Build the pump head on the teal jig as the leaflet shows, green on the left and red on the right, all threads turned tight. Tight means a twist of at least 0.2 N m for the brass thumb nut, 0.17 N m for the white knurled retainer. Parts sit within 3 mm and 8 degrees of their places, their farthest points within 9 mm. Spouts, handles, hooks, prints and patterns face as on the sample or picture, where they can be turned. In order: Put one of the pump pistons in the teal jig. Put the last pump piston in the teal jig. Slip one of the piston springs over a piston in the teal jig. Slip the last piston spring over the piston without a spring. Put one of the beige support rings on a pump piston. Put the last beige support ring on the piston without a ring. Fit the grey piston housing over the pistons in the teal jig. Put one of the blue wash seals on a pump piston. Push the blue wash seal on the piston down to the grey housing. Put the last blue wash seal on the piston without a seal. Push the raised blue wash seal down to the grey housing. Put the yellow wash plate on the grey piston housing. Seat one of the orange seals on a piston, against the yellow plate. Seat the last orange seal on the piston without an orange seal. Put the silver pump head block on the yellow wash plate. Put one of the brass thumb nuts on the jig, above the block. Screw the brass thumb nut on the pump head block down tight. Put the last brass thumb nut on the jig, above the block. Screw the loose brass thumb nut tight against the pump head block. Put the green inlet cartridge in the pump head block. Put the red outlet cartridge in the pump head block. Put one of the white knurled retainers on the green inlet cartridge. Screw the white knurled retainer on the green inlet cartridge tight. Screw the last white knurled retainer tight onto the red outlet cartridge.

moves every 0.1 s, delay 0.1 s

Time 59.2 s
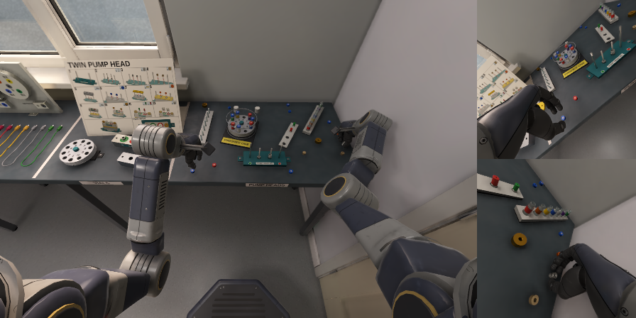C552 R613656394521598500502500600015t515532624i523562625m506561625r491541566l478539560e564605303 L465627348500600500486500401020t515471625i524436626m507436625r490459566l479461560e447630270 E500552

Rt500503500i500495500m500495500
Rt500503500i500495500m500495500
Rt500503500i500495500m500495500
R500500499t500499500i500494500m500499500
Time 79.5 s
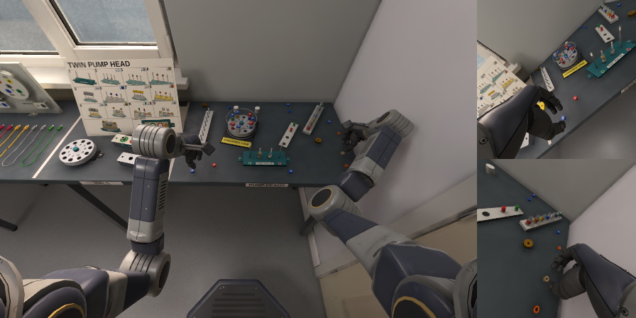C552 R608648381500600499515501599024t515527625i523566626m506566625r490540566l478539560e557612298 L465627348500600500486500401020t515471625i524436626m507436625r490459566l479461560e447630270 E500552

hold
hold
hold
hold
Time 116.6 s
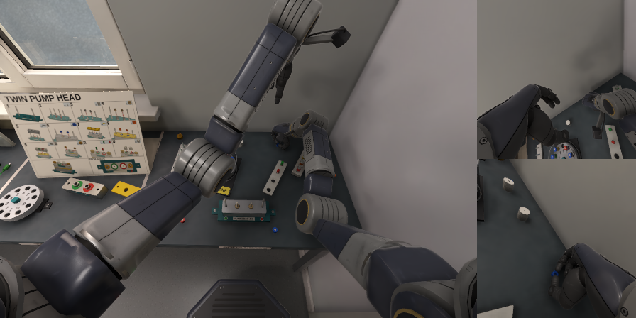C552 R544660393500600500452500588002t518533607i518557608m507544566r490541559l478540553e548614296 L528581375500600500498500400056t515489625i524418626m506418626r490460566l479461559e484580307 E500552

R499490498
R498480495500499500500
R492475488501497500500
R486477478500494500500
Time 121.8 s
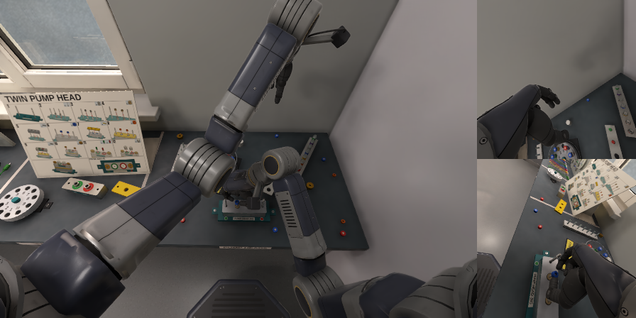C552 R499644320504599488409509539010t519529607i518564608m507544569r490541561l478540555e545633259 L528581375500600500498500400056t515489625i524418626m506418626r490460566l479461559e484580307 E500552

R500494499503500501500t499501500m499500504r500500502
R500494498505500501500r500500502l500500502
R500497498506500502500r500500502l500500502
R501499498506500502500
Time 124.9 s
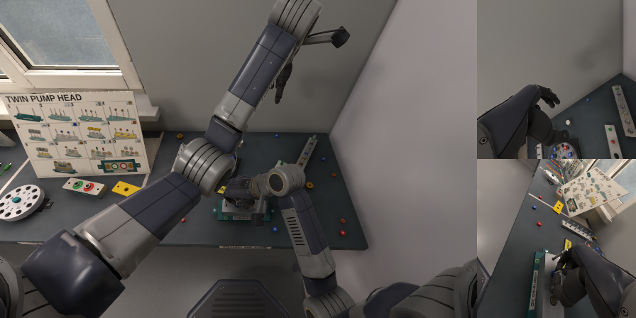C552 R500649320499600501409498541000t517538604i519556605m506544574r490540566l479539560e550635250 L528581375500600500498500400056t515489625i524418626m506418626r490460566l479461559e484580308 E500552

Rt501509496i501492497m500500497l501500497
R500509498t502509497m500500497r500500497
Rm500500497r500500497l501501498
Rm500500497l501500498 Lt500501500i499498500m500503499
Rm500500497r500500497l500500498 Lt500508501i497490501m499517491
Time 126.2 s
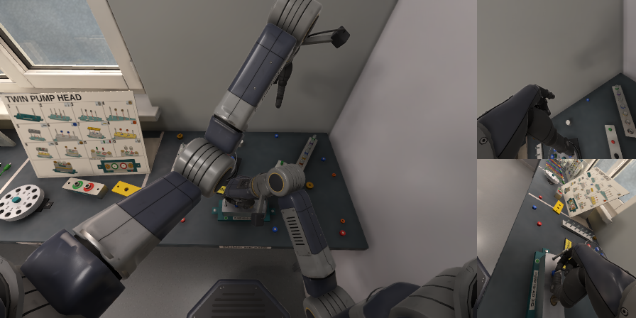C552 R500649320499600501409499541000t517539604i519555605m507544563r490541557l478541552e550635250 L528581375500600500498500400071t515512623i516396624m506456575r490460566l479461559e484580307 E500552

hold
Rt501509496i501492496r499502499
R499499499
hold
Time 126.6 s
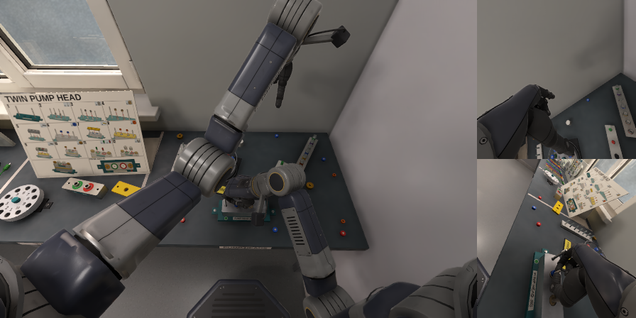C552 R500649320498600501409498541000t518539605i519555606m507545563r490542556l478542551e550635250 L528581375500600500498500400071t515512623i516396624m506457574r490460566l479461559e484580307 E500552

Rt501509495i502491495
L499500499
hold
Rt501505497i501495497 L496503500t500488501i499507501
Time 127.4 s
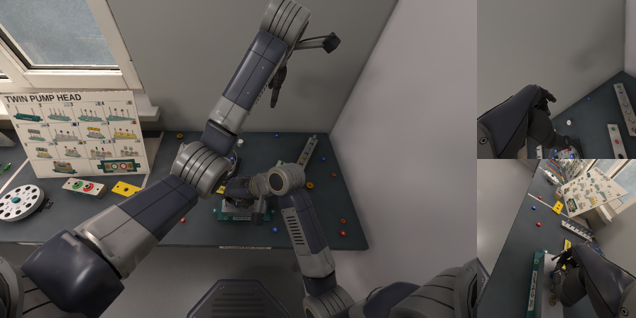C552 R499649320498600501409498541000t517539605i519555607m507545563r490543556l478542551e550635250 L524585377500600500496500400049t515497623i515408626m506457574r490460566l479461559e481584307 E500552

R500497498499500499500t500496501i499504500 L467536514500506499500t501490486i501512482
R501489497t500497500m500499502r500499502l500500501 L466537514500506499500t501489491i501510484
R500477498500500499500t500498500i499502501m500499506r500498504l501498503 L466537514500507500500t500489497i501509493
R500469499t500498500m500498507r501497505l501497504 L466537514500507500500t501489499i501510499
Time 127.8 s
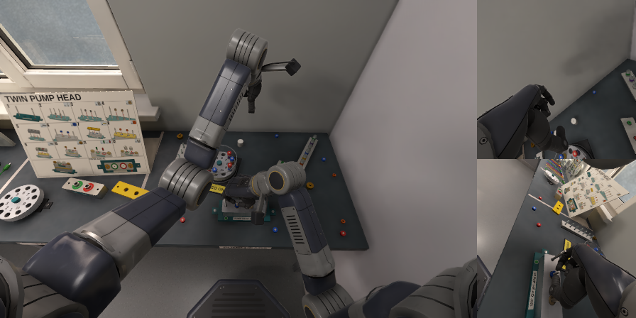C552 R500645319499600499409500541003t517534606i518560607m507544564r490542557l478542552e549634253 L509602384501600499486499401026t517481607i516423608m506457574r490460566l479461559e469598305 E500552

R500468499i500501501m500499507r500499506l500499504 L466537514501506500500t500500499i500502500
R500473499i500501500m500500505l500500503 L466537513501506500500t500494498i501507497m500500498r500500498l500500499
R500480499m500500502r500500504l501500502 L466537513500506500500t500502500i501505500m501500500r499500500l501500500
R500487499m500501502l501500502 L466537514500506500500t500500501i500504501r500500501
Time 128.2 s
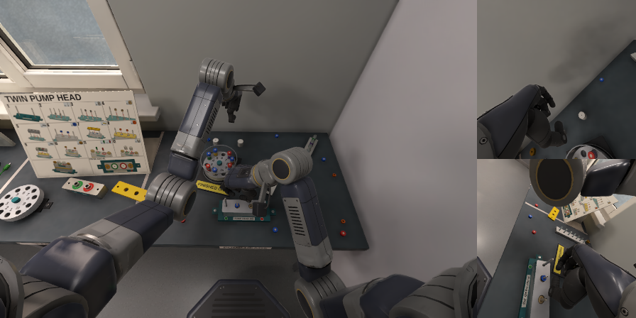C552 R500633319500600500409500541004t517533606i518561608m507543572r490541563l478540557e545633260 L494618390500600500476500403015t517474605i517431606m506457573r490460565l479461559e460606302 E500552

Rr500500502 L466537514500506500500t501499501i500501501m500500501r500500501l500500501
Rl500500502 L466537514500506500500t501494499i501506498m500500499r500500499l500500499
Rr500500501 L467537514501506500500t500499500i500501500m499500500r500500499l500499500
L469536513501506500500t500500501l501500500
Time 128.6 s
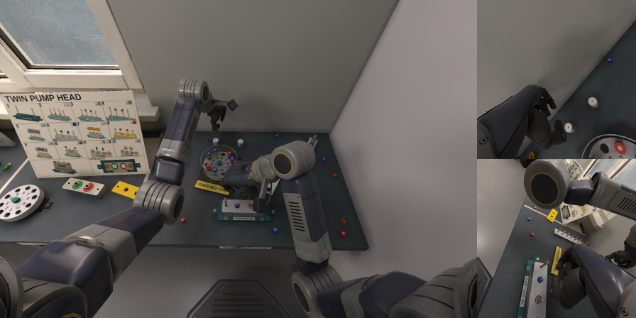C552 R500631319500600500409500541005t517533606i518562608m507544573r490541565l479539559e545632261 L479635397500600499467499406009t518471606i518436607m506457574r490460566l479461559e453608302 E500552

L472532511501505499500t500501501r500500501l500500501
L480526508501504499500
L490520503500502500500i500499500
L497513500
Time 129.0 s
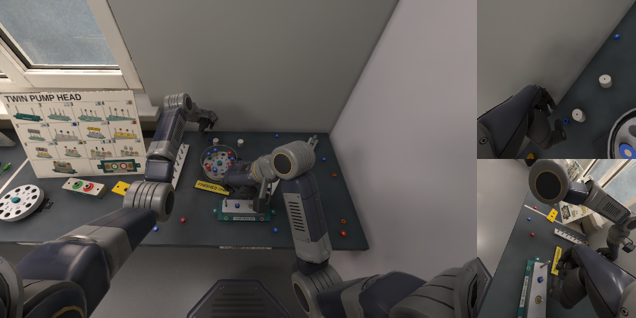C552 R500631319500600500409500541005t517533606i518562608m507544574r490540566l478539559e545632261 L469647402501600500461500408011t517472607i517435608m506457574r490460566l479461560e449607302 E500552

hold
hold
R500499499 L500499499
hold
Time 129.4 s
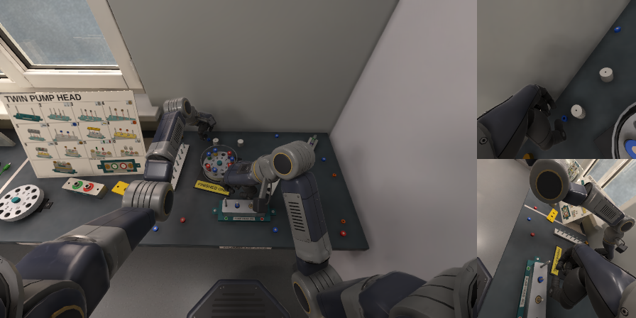C552 R500631319500600500409500541005t517533606i518562608m507544574r490540566l478539559e545632261 L468651402500600500460500408012t518472607i517434608m506457574r490460566l478461560e449607302 E500552

hold
hold
hold
L501499498
R501500499
L501499499
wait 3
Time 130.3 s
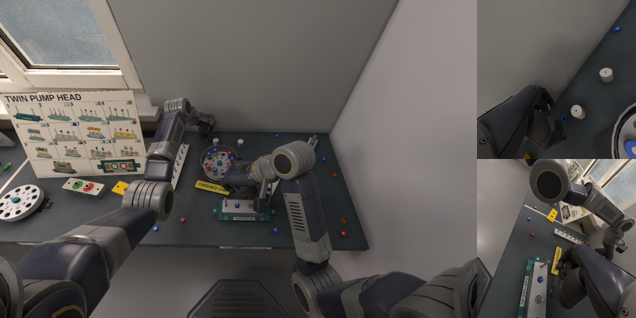C552 R500631319500600500409500541005t517533606i518562608m507544574r490540566l478539559e545633261 L468651402500600499460500408012t518472607i517434608m506457574r490460566l478461560e449607302 E500552

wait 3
L499505498
L498511498501501500500
L499514498
L500514499
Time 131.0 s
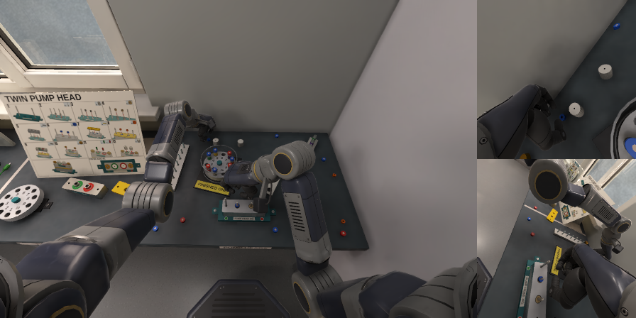C552 R500631319500600500409500541005t517533606i518562608m507544574r490540566l478539559e545633261 L468654402500600500460500409012t518472607i517434608m506457574r490460566l478461560e449608302 E500552

L500512499
L500509499
hold
hold
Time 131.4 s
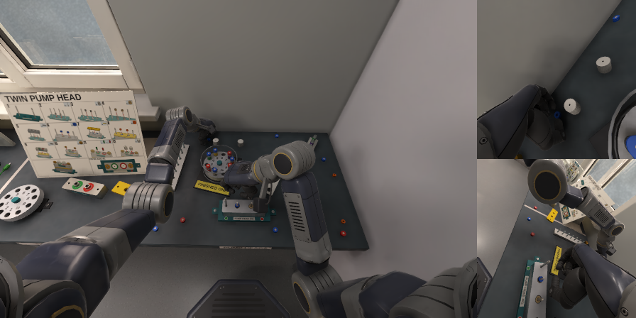C552 R500631319500600500409500541005t517533606i518562608m507544574r490540566l478539559e545632261 L468659402500600500460500409012t518472607i517434608m506457574r490460566l478461560e449608302 E500552

hold
Lt500495500i500505500
hold
Li501505500
Li501505500
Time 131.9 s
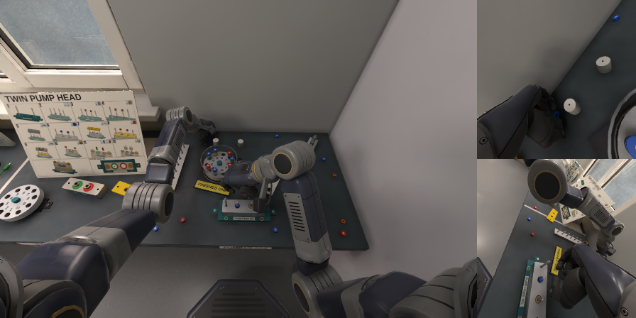C552 R500631319500600500409500541005t517533606i518562608m507544574r490540566l478539559e545633261 L468659402500600500460500409006t518468607i518437608m506457574r490460566l478461560e449608302 E500552

Li501505500
Lt500499500i500505500
Lt500502499i500501499
Lt500499498i500502498m500500499r500500498l501500499
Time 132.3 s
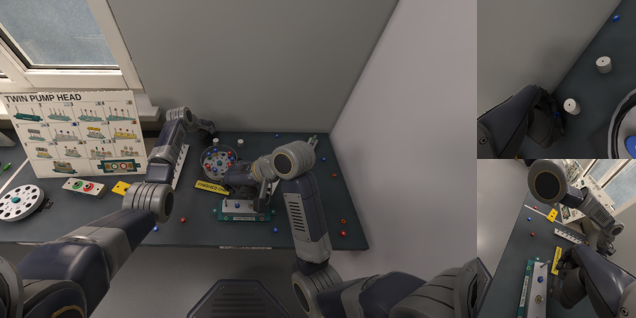C552 R500631319500600500409500541005t517533606i518562608m507544574r490540566l478539559e545633261 L468659402500600500460500409003t517467607i518442609m506457574r490460566l478461560e449608302 E500552

Lt500497498i500503498m501500497r500500497l501500497
hold
L501495498i501503499m500500497r500500497l501500497
L501487498i501504498m500500497r500500497
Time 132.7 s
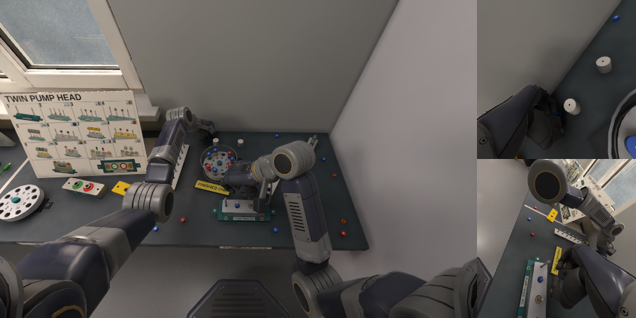C552 R500631320500600500409500541005t517533606i518562608m507544574r490540566l478539559e545633261 L468659402500600500460500409002t517466606i518442608m507457571r490460564l479461557e449608302 E500552

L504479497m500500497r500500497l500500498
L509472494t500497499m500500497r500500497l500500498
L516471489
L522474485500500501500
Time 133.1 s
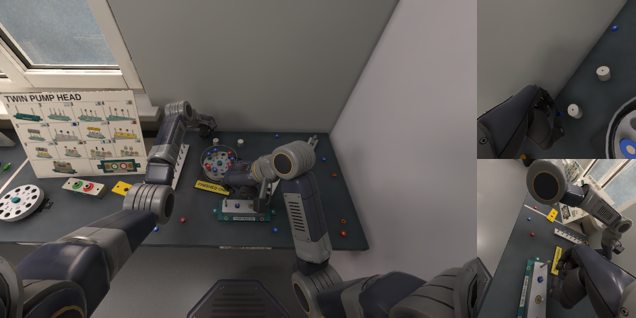C552 R500631319500600500409500541005t517533606i518562608m507544574r490540566l478539559e545632261 L471649400500600501460501408001t517466606i519443608m506457567r490460560l479461554e450610300 E500552

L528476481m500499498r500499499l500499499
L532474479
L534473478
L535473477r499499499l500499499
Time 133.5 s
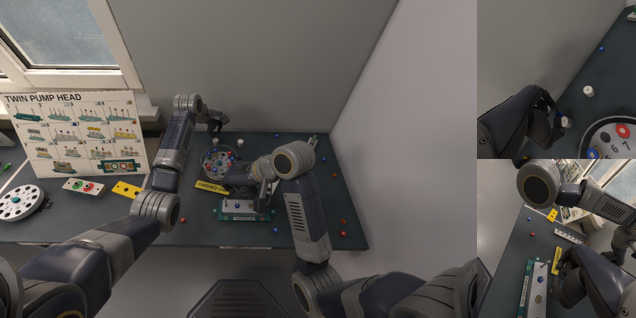C552 R500631319500600500409500541005t517533606i518562608m507544574r490540566l478539559e545633261 L483639392500600501460501408002t517466606i519443608m506456565r490459559l479460553e455613297 E500552

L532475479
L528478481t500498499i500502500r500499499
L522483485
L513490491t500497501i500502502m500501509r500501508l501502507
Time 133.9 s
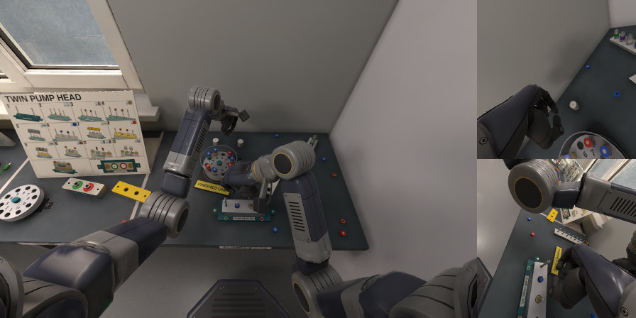C552 R500631320500600500409500541005t517533606i518562608m507544574r490540566l478539559e545633261 L495629385500600501460501408000t518463605i519446606m506456565r490459558l478459553e458613296 E500552

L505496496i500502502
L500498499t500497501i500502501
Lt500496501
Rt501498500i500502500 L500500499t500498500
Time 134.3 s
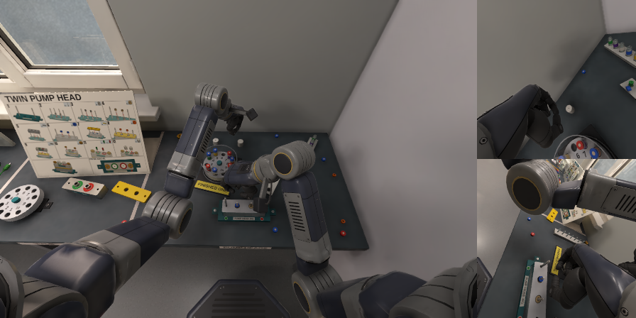C552 R500631320500600500409500541005t517533606i518562608m507544574r490540566l478539559e545633261 L498627383500600500460500408000t517461606i519448608m507457574r490460566l479461559e460613297 E500552

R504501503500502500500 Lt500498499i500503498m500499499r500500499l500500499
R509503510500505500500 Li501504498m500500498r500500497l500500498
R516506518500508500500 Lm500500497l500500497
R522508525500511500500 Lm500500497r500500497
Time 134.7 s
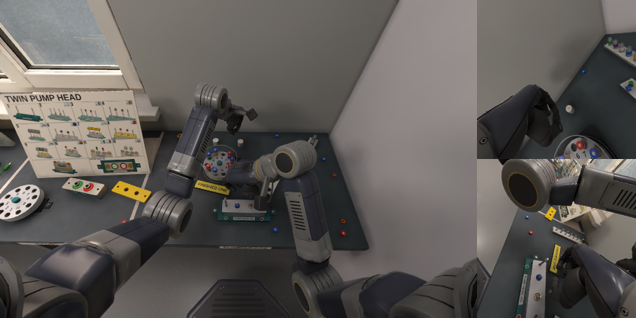C552 R503632323500600500411500545008t518531606i518563608m507544574r490540566l478539559e545632262 L499627383500600500460500408000t517460606i519449608m507457572r490460564l479461558e460613297 E500552

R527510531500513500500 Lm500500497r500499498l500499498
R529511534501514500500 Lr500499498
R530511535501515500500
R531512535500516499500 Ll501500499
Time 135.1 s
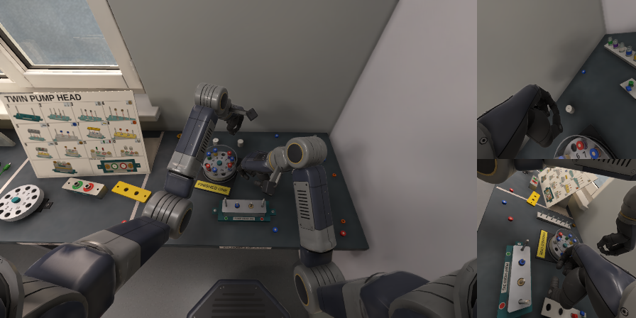C552 R515636337500600500421500562008t518531606i518563608m507544574r490540566l478539559e546632264 L499627382500600500460500408000t517460606i520449608m507457569r490459561l478460556e460613296 E500552

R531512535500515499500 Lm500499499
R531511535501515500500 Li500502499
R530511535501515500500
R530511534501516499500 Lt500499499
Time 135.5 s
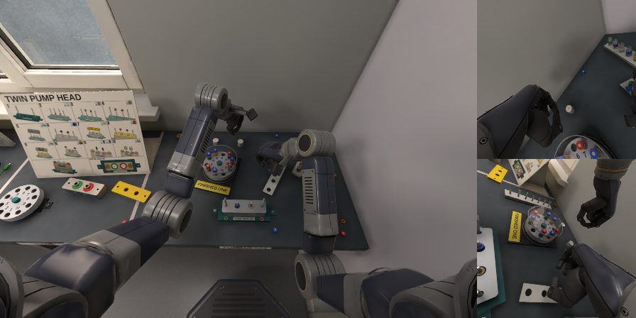C552 R528642353500600499438500578008t518531606i518563608m507544574r490540566l478539559e547630270 L499627382500600500460500408000t517460606i519449608m507456568r490459561l479460555e460613296 E500552

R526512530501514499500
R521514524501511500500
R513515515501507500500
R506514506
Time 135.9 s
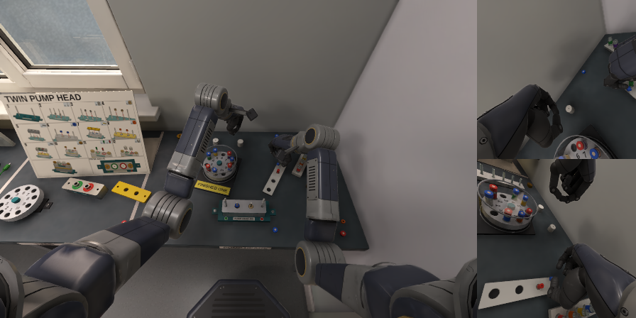C552 R538647364500600499452500588008t518531606i518563608m507544574r490540566l478539559e547629274 L498627382500600500460500408000t517461606i519449608m507456568r490459561l479460555e460613296 E500552

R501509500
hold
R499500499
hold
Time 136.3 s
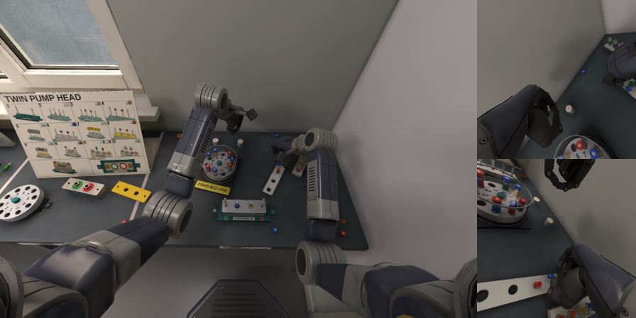C552 R540651366500600500455500589008t518531606i518563608m507544574r490540566l478539559e548629273 L499627382500600500460500408000t517461606i519449608m507456568r490459561l479460555e460613296 E500552

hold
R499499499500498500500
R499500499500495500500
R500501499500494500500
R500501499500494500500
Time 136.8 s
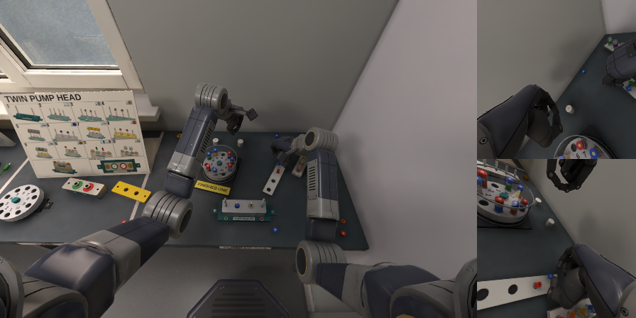C552 R540652366500600500450500587008t518531606i518563608m507544574r490540566l478539559e548629274 L499627382500600500460500408000t517461606i519449608m507456568r490459561l479460555e460613296 E500552

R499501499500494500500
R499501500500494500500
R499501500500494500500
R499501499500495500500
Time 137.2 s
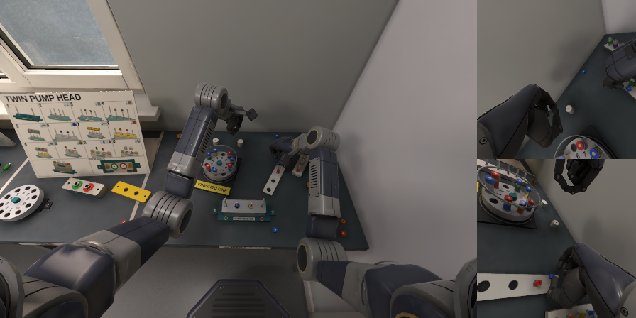C552 R540652366500600500444500583008t518531606i518563608m507544574r490540566l478539559e548628275 L498627382500600500460500408000t517461606i519449608m507456568r490459561l479460555e460613296 E500552

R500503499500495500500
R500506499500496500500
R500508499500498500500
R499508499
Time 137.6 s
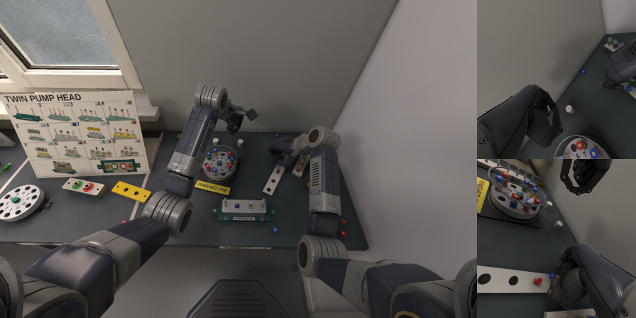C552 R540654366500600500438500578008t518531606i518563608m507544574r490540566l478539559e549628276 L498627382500600500460500408000t517461606i519449608m507456568r490459561l479460555e460613296 E500552

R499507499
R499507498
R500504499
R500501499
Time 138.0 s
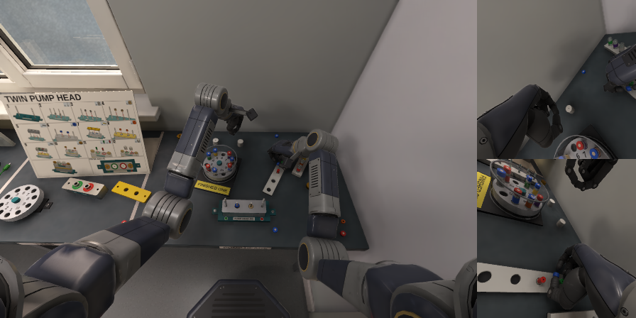C552 R539658366500600499437501578008t518531606i518563608m507544574r490540566l478539559e549628275 L498627382500600500460500408000t517461606i519449608m507456568r490459561l479460555e460613296 E500552

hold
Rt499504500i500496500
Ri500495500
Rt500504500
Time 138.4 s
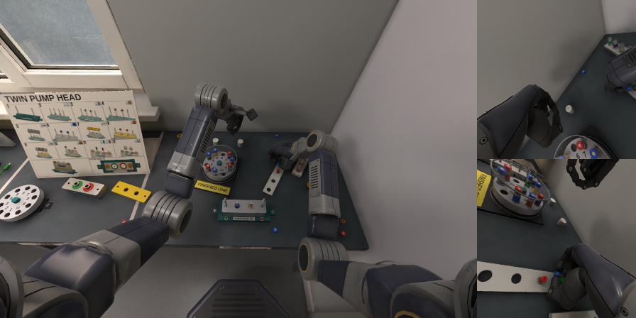C552 R539658366500600500437500578005t517532606i518562608m507544574r490540566l478539559e549628275 L498627382500600500460500408000t517461606i519449608m507456568r490459561l479460555e460613296 E500552

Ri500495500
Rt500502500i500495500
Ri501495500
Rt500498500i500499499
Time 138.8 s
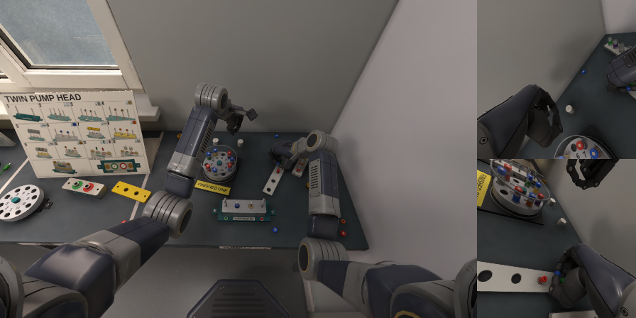C552 R539658366500600500437500578000t517535606i519556608m507544574r490540566l478539559e549628275 L498627382500600500460500408000t517461606i519449608m507456568r490459561l479460555e460613296 E500552

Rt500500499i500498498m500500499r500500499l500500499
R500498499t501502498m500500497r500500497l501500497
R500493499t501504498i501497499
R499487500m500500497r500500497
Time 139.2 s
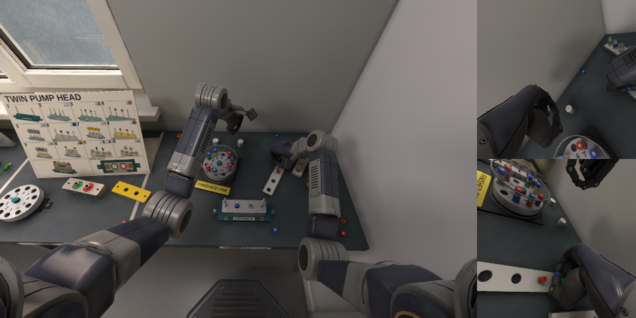C552 R539658366500600500437500578000t518535605i519555607m507544572r490540564l479539557e549628275 L498627382500600500460500408000t517461606i519449608m507456568r490459561l479460555e460613296 E500552

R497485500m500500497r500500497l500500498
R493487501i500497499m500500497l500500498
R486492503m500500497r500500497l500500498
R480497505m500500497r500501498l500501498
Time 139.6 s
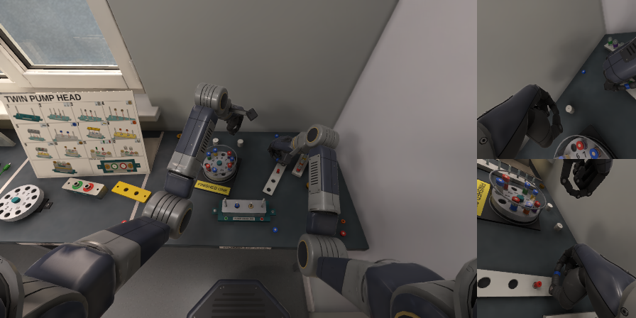C552 R536652367500600500437500578000t518536605i519555608m507544568r490540560l479539555e548627277 L498627382500600500460500408000t517461606i519449608m507456568r490459561l479460555e459613296 E500552

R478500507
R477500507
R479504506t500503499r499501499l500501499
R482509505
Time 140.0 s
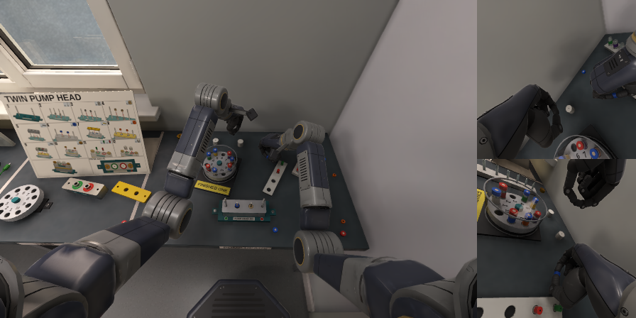C552 R527653370500600500437501578000t518536605i519555608m507544566r490541559l478541553e546626279 L499627382500600500460500408000t517461606i519449608m507456568r490459561l479460555e460613296 E500552

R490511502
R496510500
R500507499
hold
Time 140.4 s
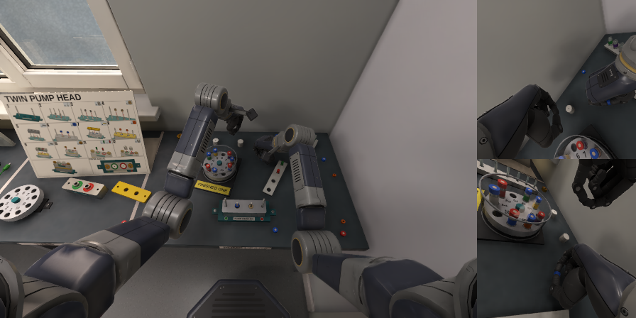C552 R524657371500600500437501578000t518536605i519555608m507544566r490542558l478541553e545626279 L499627382500600500460500408000t517461606i519449608m507456568r490459561l479460555e460613296 E500552

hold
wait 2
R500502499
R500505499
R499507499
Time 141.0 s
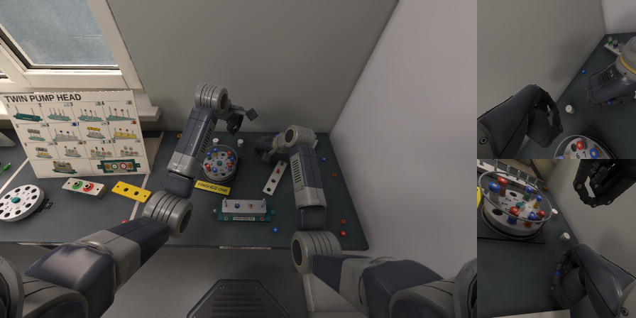C552 R524658371500600500437500578000t518536605i519555608m507544566r490542558l478541553e546626278 L499627382500600500460500408000t517461606i519449608m507456568r490459561l479460555e460613296 E500552

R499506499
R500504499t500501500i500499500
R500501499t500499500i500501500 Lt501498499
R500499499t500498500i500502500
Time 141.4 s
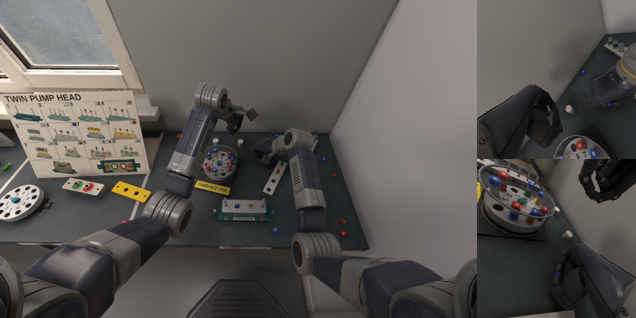C552 R524661371500600500437500578000t518535606i519555608m507544566r490542558l478541553e546626278 L499627382500600500460500408000t517461606i519449608m507456568r490459561l479460555e460613296 E500552

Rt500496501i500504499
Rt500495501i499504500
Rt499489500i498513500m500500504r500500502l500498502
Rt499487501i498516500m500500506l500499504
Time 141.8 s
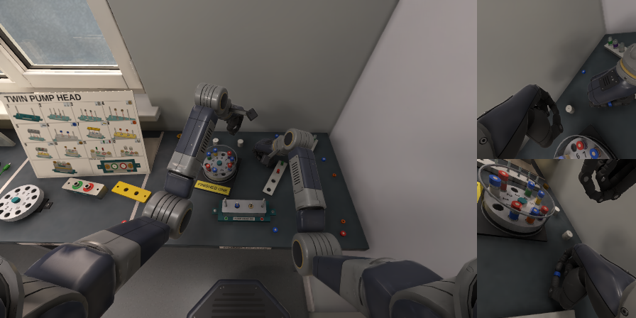C552 R524661371500600500437500578006t518530606i518559608m507544566r490542558l478541553e546626278 L499627382500600500460500408000t518461606i519449608m507456568r490459561l479460555e460613296 E500552

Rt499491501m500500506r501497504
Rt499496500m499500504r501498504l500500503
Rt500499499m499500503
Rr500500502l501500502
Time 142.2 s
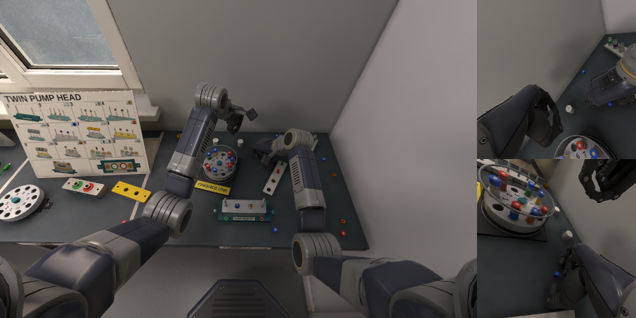C552 R524661371500600500437500578024t516520607i516574608m507544572r490539562l478540557e546626278 L499627382500600500460500408000t518461606i519449608m507456568r490459561l479460555e460613296 E500552

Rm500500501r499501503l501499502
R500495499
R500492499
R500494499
